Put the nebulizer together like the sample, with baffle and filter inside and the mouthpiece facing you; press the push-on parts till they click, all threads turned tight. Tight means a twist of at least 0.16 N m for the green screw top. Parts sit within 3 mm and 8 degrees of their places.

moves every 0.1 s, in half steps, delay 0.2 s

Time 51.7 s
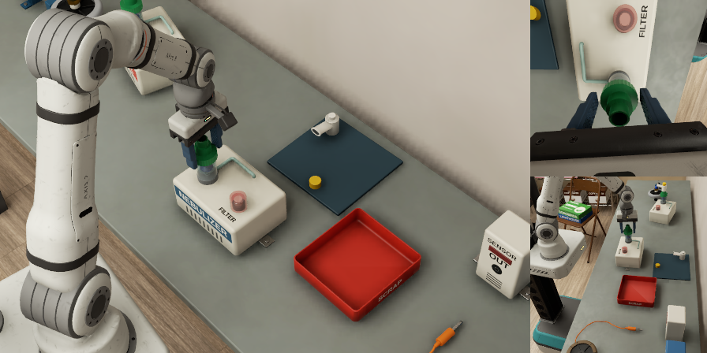C548 R460811542500600500441500419059e430688481

R500500500500388500500
R498498499500388500500
R498498499500388500500
R500500500498390499500
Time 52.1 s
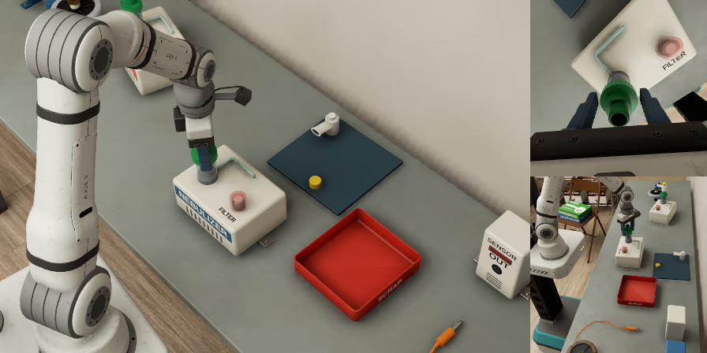C548 R460811542500600500520500402059e430688482

R500500500498390499500
R500500500500388500500
R500500500500388500500
R500500500500388500500
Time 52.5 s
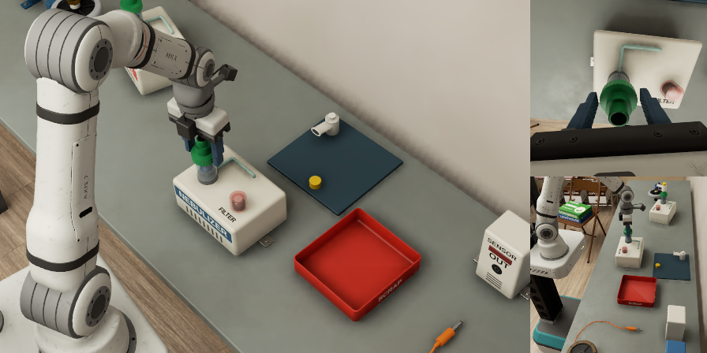C548 R460811542500600500585500448059e430688482

R500500500500388500500
R500500500500388500500
R500500500500388500500
R500500500500390500500
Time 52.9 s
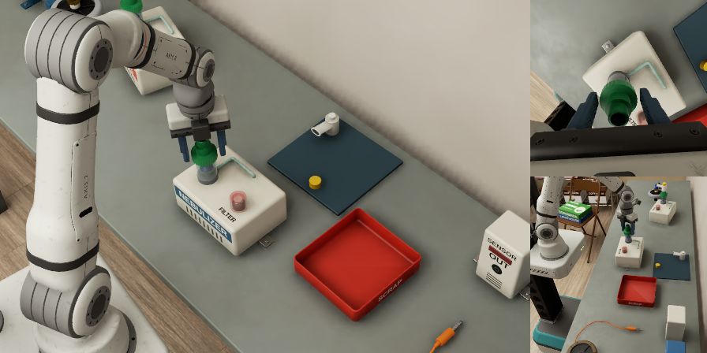C548 R460811542500600500596500527059e430688482

R500500500500390500500
R500498500500396500485
R500498500500434500500
R500500500500474500500
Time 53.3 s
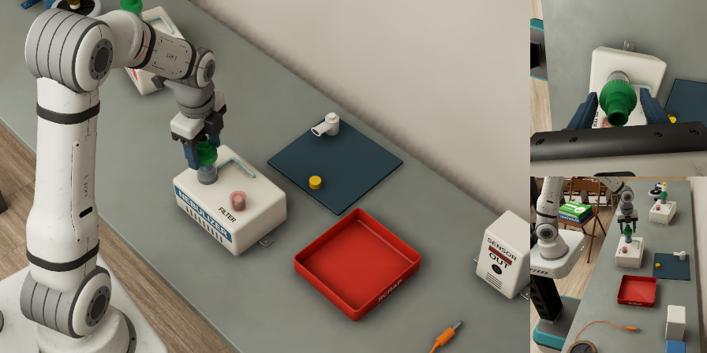C548 R460811542500600500546500589059e430688482

hold
hold
hold
hold
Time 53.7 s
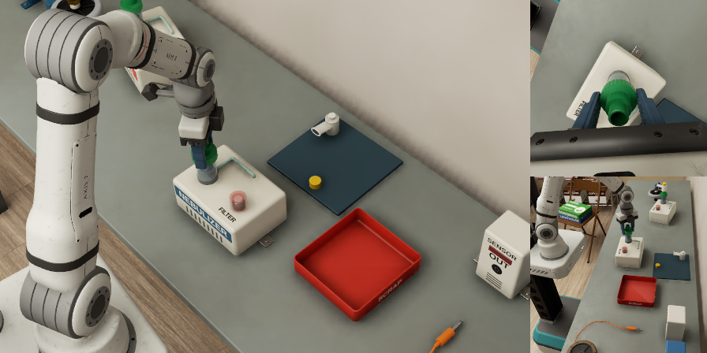C548 R460810542499600500517500598049e430688482

hold
R500502500501528498500
R500502500501558498500
R500502500500586500500
R500502500500602500500
R500502500500610500500
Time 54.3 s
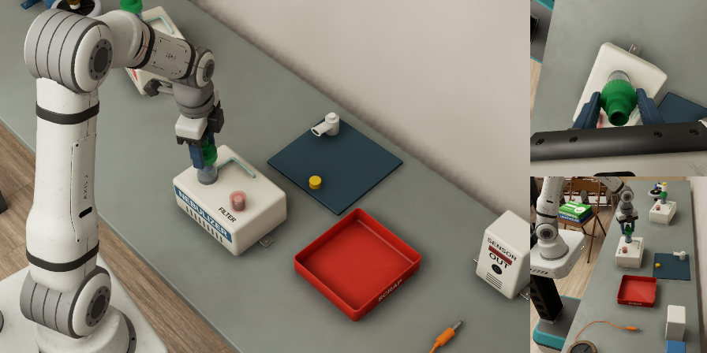C548 R460811542500600500537500593049e430688482

R502502501500612500500
R502502501500612500500
R502502501501612498500
R502502501501610498500
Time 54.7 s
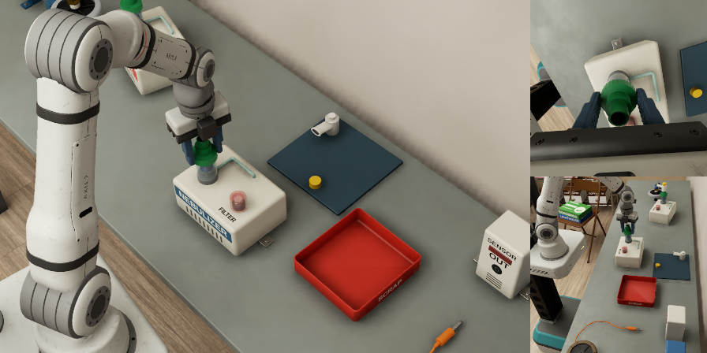C548 R460811542500600500592501540049e430688482

R502502501500610500500
R502502501500612500500
R502502501501612498500
R502502501501612498500
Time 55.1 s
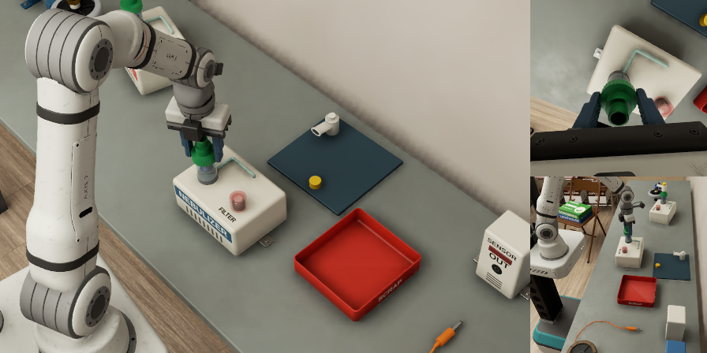C548 R460811542499600500592500461049e430688482

R502502501500612500500
R502502501500612500500
R502502501500610500500
R502502501500610500500
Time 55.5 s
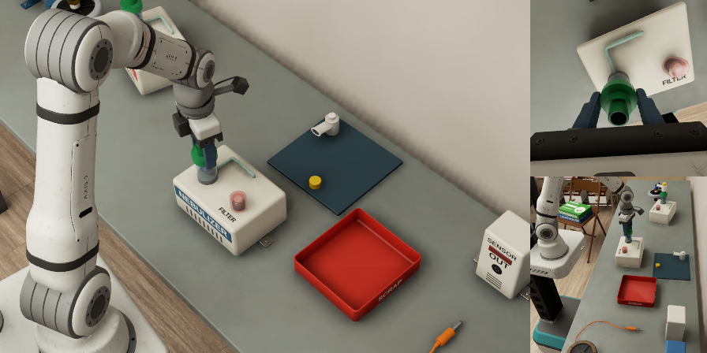C548 R460811542500600500534500406049e430688482

R502502501500612500500
R500502500500612500500
R500502500500610500500
R500502500500600500500
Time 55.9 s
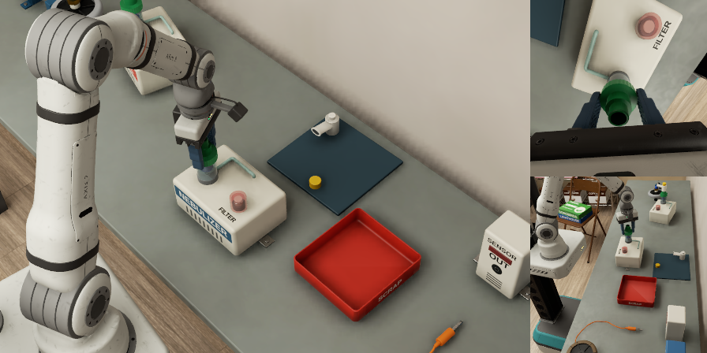C548 R460811542500600500455500411049e430688482

R500502500500588500500
R500502500500572500500
R500502500500554500500
R500502500500530500500
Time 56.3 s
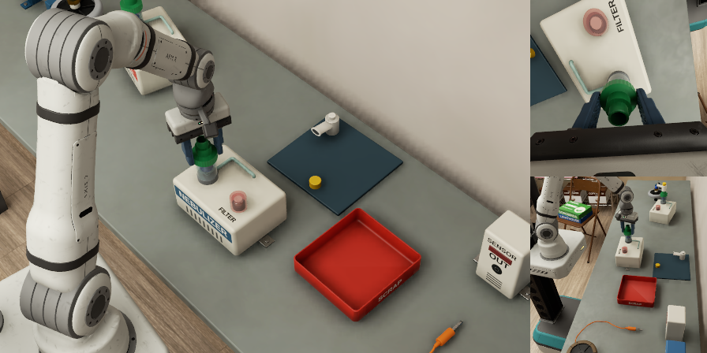C548 R460811542500600500407500464049e430688482

R500502500500514500496
hold
R500502500500504500496
hold
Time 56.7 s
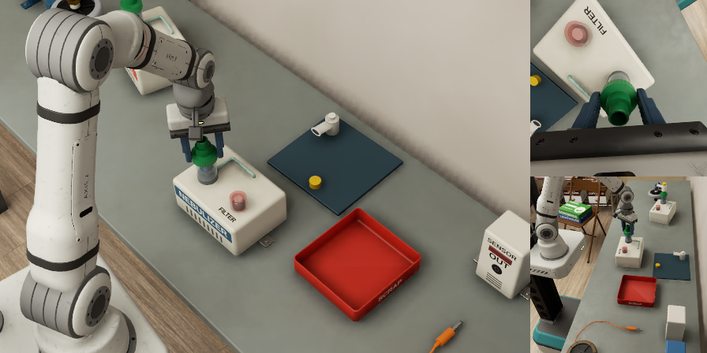C548 R460811542500600500401500487049e430688482

hold
R500502500500502500512
hold
hold
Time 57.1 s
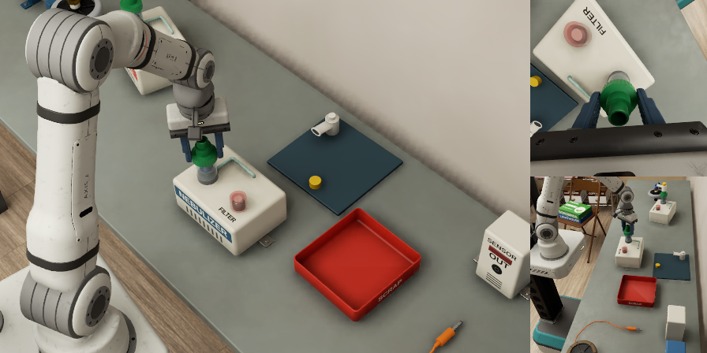C548 R460811542500600500401500488049e430688482

hold
R500486500
R500462500
R504436500500490500481
